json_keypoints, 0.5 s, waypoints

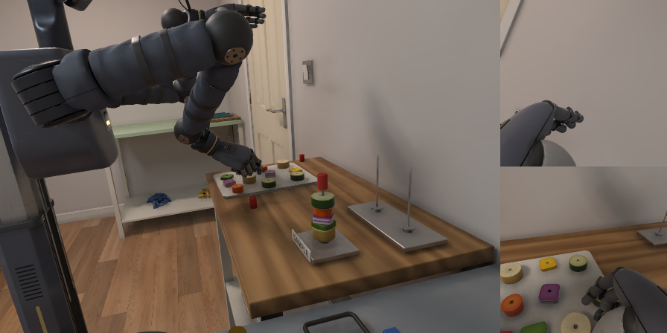R 482 -33 48, 38 42 -82, 77 -64 3, 33, tips 15 14 125, 15 81 126, 6 43 75, -10 40 66, -21 39 60. L 551 16 476, 67 -67 -31, -74 -57 -36, 96, tips 15 12 123, 21 -106 124, 4 -106 125, -13 -107 122, -28 -104 102. Camera 207 -906 324, 30 91 -28, 94 -33 -9
{"right": {"points": [436.1, -83.6, 146.5, 461.8, -15.6, 47.4, 502.5, -49.6, 48.8], "thumb": [15.2, 14.0, 124.9], "index": [14.8, 80.7, 125.7], "middle": [5.8, 43.5, 74.6], "ring": [-9.8, 39.9, 66.1], "little": [-21.4, 39.0, 59.5]}, "left": {"points": [470.4, 97.0, 512.9, 508.7, -16.9, 455.3, 594.0, 49.7, 497.2], "thumb": [15.0, 12.0, 123.1], "index": [21.1, -105.6, 124.2], "middle": [4.0, -106.2, 125.3], "ring": [-12.6, -106.9, 121.5], "little": [-28.2, -104.4, 102.2]}}

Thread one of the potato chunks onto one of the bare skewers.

{"right": {"points": [438.9, -79.9, 129.0, 468.7, -15.7, 29.9, 500.9, -42.5, 31.1], "thumb": [15.2, 21.5, 124.9], "index": [14.9, 70.9, 125.7], "middle": [5.8, 43.5, 74.7], "ring": [-9.9, 40.0, 66.1], "little": [-21.2, 39.0, 59.6]}, "left": {"points": [470.3, 97.3, 513.1, 508.6, -16.6, 455.4, 593.9, 49.9, 497.4]}}
